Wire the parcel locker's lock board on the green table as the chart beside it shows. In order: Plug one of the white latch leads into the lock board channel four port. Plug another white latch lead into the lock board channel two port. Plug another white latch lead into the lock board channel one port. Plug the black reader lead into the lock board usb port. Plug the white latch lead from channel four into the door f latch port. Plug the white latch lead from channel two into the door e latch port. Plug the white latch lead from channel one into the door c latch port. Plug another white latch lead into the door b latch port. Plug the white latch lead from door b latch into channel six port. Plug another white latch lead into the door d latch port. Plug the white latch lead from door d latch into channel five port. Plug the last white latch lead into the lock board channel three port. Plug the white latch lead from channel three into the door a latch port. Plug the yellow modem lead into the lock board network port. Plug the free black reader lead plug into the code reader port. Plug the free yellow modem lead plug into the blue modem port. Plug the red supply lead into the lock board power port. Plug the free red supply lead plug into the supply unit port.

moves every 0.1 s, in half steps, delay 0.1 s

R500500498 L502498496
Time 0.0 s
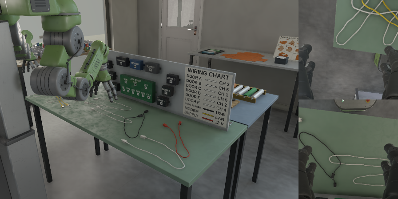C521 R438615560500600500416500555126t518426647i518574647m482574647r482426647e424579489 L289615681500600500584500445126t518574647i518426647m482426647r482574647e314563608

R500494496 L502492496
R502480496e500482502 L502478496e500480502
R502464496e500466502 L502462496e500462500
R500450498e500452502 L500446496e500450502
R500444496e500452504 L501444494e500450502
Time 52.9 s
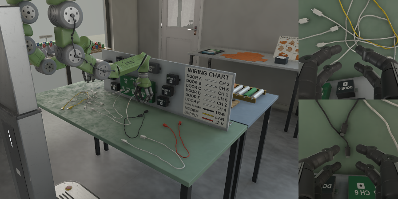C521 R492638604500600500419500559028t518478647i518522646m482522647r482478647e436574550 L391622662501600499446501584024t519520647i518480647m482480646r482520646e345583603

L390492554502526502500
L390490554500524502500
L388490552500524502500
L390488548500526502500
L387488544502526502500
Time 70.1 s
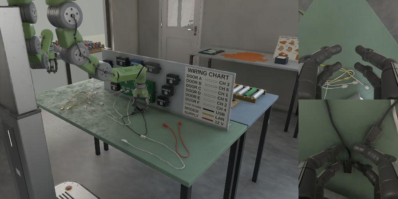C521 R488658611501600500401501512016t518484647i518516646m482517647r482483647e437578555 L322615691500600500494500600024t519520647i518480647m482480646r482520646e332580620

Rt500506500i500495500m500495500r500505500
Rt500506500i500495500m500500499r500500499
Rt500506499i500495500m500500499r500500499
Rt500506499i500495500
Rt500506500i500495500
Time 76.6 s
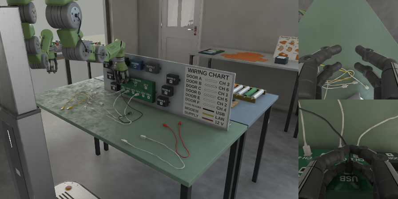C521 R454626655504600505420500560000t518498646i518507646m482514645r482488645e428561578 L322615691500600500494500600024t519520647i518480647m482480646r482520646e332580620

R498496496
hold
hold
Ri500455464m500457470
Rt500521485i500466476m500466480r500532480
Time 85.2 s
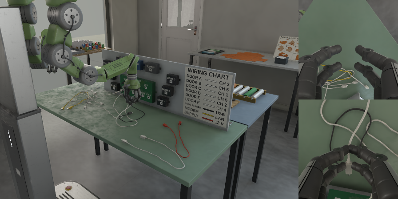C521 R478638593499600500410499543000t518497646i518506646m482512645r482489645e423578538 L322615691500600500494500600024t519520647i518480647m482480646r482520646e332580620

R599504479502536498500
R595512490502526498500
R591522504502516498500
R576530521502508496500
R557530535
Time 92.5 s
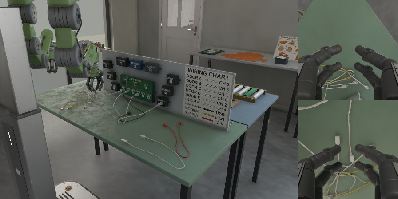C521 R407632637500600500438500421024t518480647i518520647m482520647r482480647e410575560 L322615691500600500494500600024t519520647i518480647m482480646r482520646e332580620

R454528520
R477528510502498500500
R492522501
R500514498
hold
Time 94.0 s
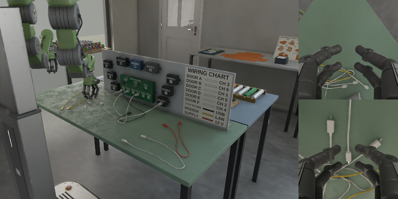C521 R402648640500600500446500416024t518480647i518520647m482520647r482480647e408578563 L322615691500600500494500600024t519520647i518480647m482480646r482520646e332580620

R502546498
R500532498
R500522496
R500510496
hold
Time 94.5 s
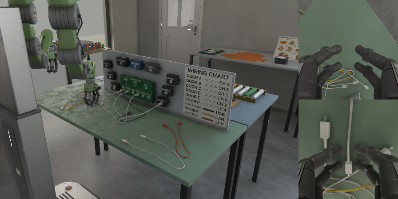C521 R403658640500600500446500416024t518480647i518520647m482520647r482480647e408579565 L322615691500600500494500600024t519520647i518480647m482480646r482520646e332580620

hold
hold
Rt500505500i500495500m500495500r500505500
hold
Rt500505500i500495500m500495500r500505500
Rt500505500i500495500m500495500r500505500
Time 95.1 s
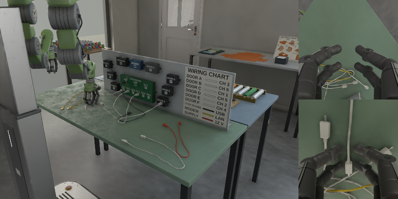C521 R402658640500600500446500416016t518484647i518517647m482517647r482484647e408579565 L322615691500600500494500600024t519520647i518480647m482480646r482520646e332580620

Rt500505500i500495500m500495500r500505500
Rt500505500i500495500m500495500r500505500
Rt500505500i500495500m500499500r500501500
Rt500505500i500495500
Rt500505500i500495500m500500499r500500499
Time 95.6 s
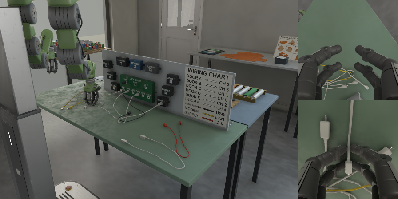C521 R402658640500600500446500416001t518492647i518510647m482514647r482486647e408579565 L322615691500600500494500600024t519520647i518480647m482480646r482520646e332580620

Rt500505500i500495500
R500496496t500505500i500494500
R502488496t500506500
R502470496t500506499i500492499
R502448496t500510495i500486493m500490496r500510496
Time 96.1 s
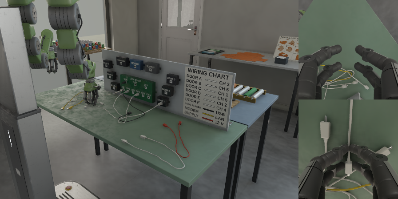C521 R403656640500600500446500416000t518495649i518509649m482515647r482486647e408579564 L322615691500600500494500600024t519520647i518480647m482480646r482520646e332580620

R507432489500502500500t500523486i500467480m500471485r500529485
R520422474498506500500t500534476i500454463m500457471r500543471
R538426456498512500500t500535474i500451458m500455467r500545467
R555442439498518500500i500452459
R566464426498524500500
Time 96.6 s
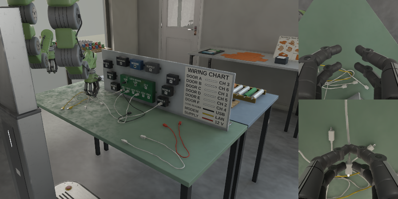C521 R408639634500600500441500419000t518497647i518506648m482513645r482489645e410578558 L322615691500600500494500600024t519520647i518480647m482480646r482520646e332580620

R571482417498530500500
R571494415500538500500
R571498415500544500500
R569498418498548500500
R571498421498550498500e499506444 Le500498500
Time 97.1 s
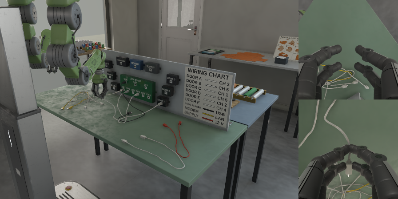C521 R425635614499600501419500441000t518497647i518507648m482513645r482489645e413579539 L322615691500600500494500600024t519520647i518480647m482480646r482520646e332580620

R576498425498552498500
R580496433498552498500
R585492442498552500500
R590490452500552500500
R593488462500552498500
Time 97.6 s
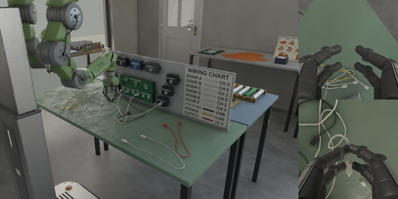C521 R448634596499600501401499488000t518497647i518507648m482513645r482489645e412579528 L322615691500600500494500600024t519520647i518480647m482480646r482520646e332579620

R594486472498552498500
R594482478498552498500
R595478480500552498500
R594476478500552498500
R594472478500548498500
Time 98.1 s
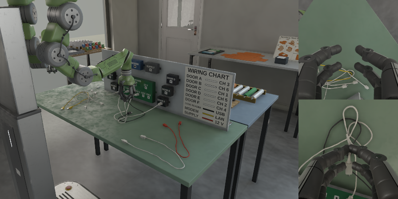C521 R470630591499600500404499529000t518497647i518507648m482513645r482489645e418577533 L322615691500600500494500600024t519520647i518480647m482480646r482520646e332579620

R594470476500542498500
R594466476500536498500
R594468478500530498500
R597470479500524498500
R595482490500518498500
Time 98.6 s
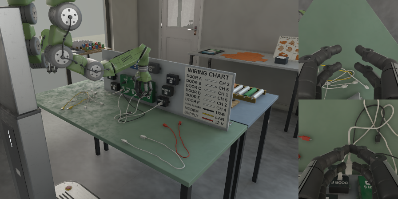C521 R494623585499600501420499559000t518497647i518507648m482513645r482489645e431572540 L322615691500600500494500600024t519520647i518480647m482480646r482520646e332579620

R593498506502512498500
R578512523
R557522535502502496500
R537520537
R521512530
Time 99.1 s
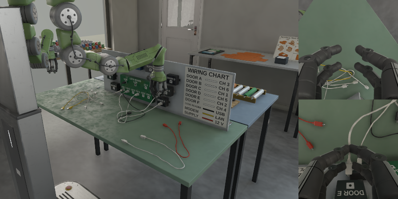C521 R515625590500600501425499566000t518497647i518507648m482513645r482489645e449567549 L323615691500600500494500600024t519520647i518480647m482480646r482520646e332579620

R510502519
R503500506
hold
hold
hold
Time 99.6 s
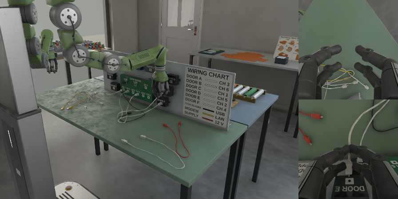C521 R517625593501600501424500565000t518497647i518507648m482513645r482489645e451566551 L322615691500600500494500600024t519520647i518480647m482480646r482520646e332579620

R504500504502494500500
R509498509502490498500
R511498509500492498500
R509498507
R505498506
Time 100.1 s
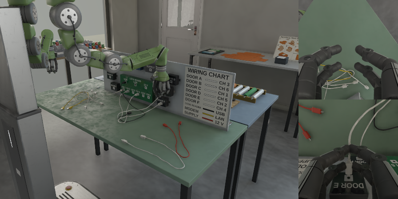C521 R519625595502600502421500562000t518497647i518507648m482513645r482489645e453566552 L323615691500600500494500600024t519520647i518480647m482480646r482520646e332579620

R505496506
R505494506502500500500
R505494506
R507494505504500498500
R507494507
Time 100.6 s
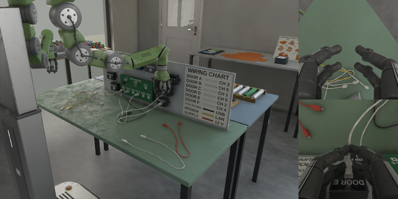C521 R520625596502600502421500562000t518497647i518507648m482513645r482489645e454565553 L322615691500600500494500600024t519520647i518480647m482480646r482520646e332579620

R507494507504500498500
R509494509504500498500
R509496511504500496500
R509496511506500495500
R509496509
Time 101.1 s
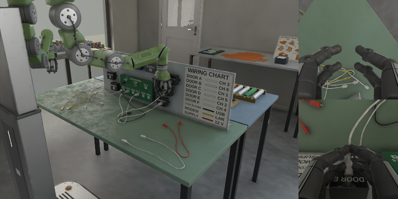C521 R521625597503600504421500561000t518497647i518507648m482513645r482490645e454565553 L322615691500600500494500600024t519520647i518480647m482480646r482520646e332579620

R509494511
R509494511504500498500
hold
hold
R505496506
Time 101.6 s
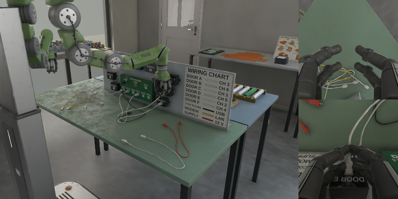C521 R521625597504600505421500561000t518497647i518507648m482513645r482490645e454565553 L322615691500600500494500600024t519520647i518480647m482480646r482520646e332579620

R500496500
R498498498
R498498496
hold
hold
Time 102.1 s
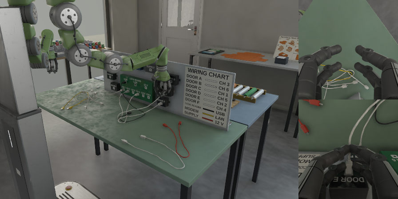C521 R521625597504600506421500561000t518497647i518507648m482513645r482490645e453566552 L323615691500600500494500600024t519520647i518480647m482480646r482520646e332579620

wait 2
Rt500533475i500453460m500456468r500543469
Rt500523483i500464473m500465479r500533479
R498496500t500501495i500490491m500487494r500511494
Rt500485500i500511499m500505501r500493501
R500494498t500483501i500515500m500508501r500490501
R500494498t500483501i500518502m500509501r500490501
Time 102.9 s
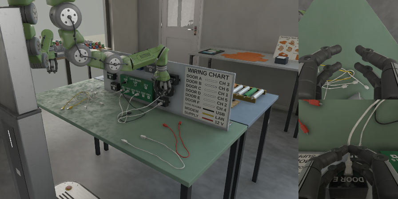C521 R520625597504600506421500561000t518493645i518506645m482513646r482487646e452566552 L322615691500600500494500600024t519520647i518480647m482480646r482520646e332579620

R497492494t500493501r500494501
R493486491t500499500i500503500m500502500r500498500
R486472481498500500500i500499500m500499500r500501500
R478462474496502502500
R467454463496500504500t500501500i500498500e480502484 Le500498502
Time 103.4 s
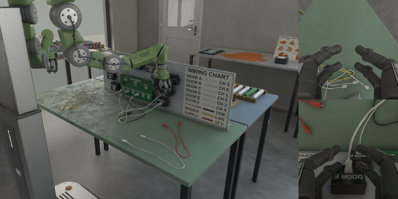C521 R519620595505600506421500561026t518479647i518521647m482521647r482479647e450566550 L323615691500600500494500600024t519520647i518480647m482480646r482520646e332579620

R459452447494500505500
R459458425494494505500
R466468409494488505500
R479484395496480504500
R490496388496472502500
